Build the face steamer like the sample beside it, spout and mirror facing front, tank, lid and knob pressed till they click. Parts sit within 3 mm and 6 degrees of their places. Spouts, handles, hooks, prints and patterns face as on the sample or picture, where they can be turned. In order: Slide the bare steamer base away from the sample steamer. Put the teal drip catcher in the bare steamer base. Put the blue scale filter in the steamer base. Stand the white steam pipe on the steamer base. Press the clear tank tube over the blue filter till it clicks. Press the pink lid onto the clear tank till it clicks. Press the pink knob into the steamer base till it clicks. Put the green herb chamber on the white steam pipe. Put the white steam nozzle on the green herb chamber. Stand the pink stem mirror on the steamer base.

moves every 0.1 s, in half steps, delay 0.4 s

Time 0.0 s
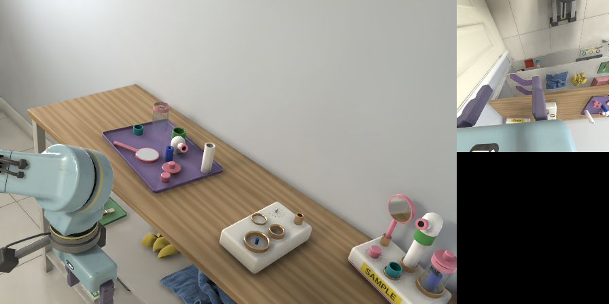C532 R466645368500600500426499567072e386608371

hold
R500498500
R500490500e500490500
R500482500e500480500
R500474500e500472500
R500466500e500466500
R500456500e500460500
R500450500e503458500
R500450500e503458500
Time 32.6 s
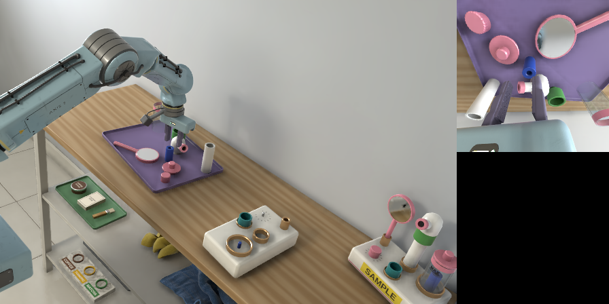C532 R481687547499600500416499554035e451599481

hold
hold
hold
R500516500
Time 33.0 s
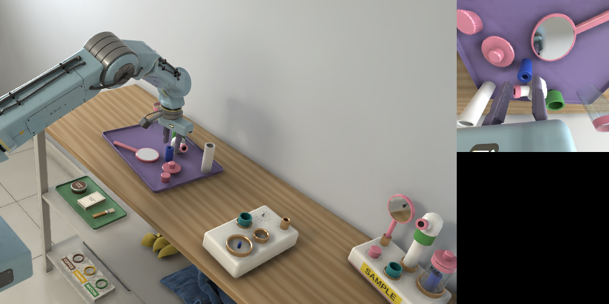C532 R481689547499600500416499554035e451600481

R499532501
R499540501
R500534500
R503524497
R503514497
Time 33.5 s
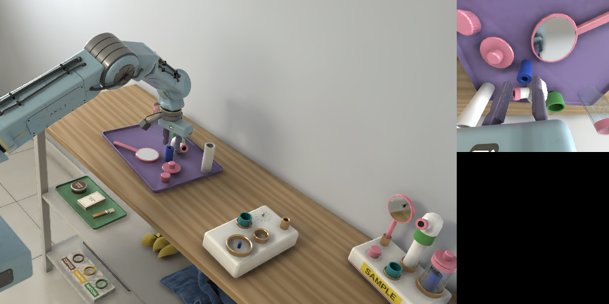C532 R481691547499600500416499554035e451601482

R503506497
hold
hold
R500500500500500500482
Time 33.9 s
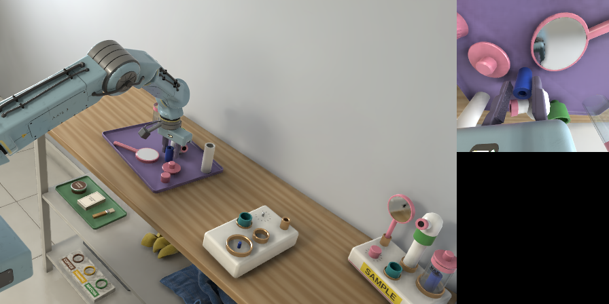C532 R481698547499600500416499554035e452605483

hold
hold
hold
hold
hold
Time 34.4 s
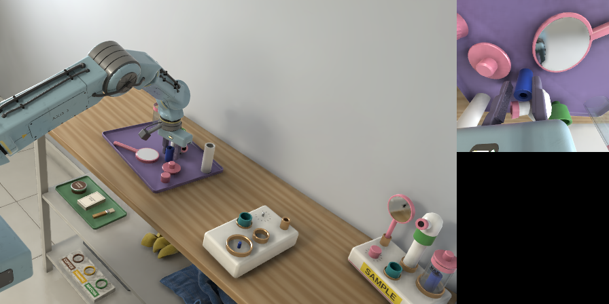C532 R481698547499600500416499554032e452605483

R500494500
R503472494500500500490
R509448483
R522440457
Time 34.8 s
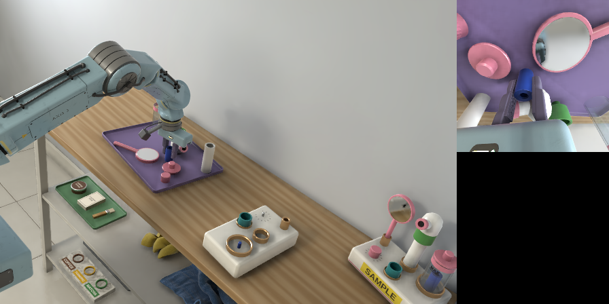C532 R481698547499600500416499554024e452605483

R537444432
R550454414
R552468406
R553480405
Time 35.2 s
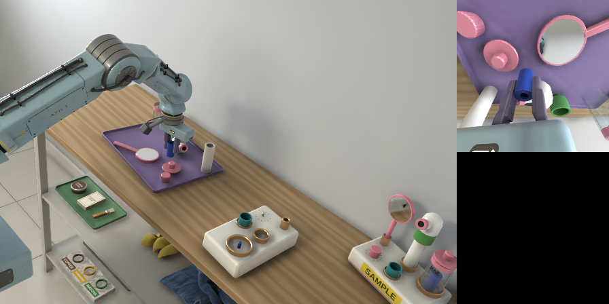C532 R483691544499600500416499554024e452601481

R553484405e529472431
R553486405
R553488405
R552488406
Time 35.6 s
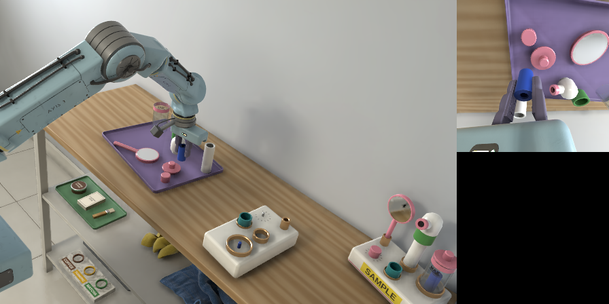C532 R495681523499600501416499554024e458587464

R552490404
R552488404
R553488405
R552490406
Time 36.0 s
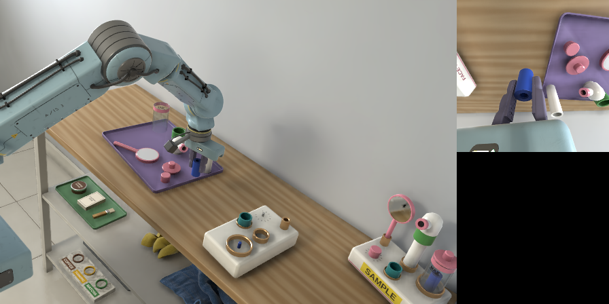C532 R505679505499600501416499554024e462583453

R552490406
R552490404
R553492405e517506440
R553498405e521512441
